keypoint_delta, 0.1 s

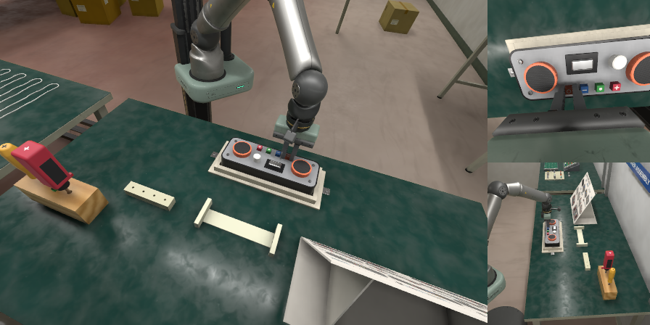R 165 484 454, 0 100 0, -93 0 36, 14. Base. Camera 550, 5 76 65, 100 -6 0

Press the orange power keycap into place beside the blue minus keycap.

R500499500514500495486500505 B500500500
